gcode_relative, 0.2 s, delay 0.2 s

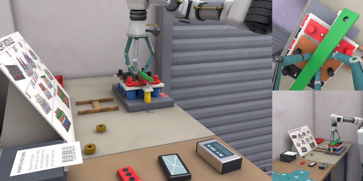R 419 -421 99, -2 -9 -100, 100 1 -2, 25, tips 0 -19 200, 16 9 199, -16 9 199. Base. Camera 709 389 320, -31 -90 -31, -94 33 -1

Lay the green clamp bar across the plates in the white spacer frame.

G91 G1 X0.2 Y-0.5 Z0.1 A0.4 B0.0 C-0.2 S34.9
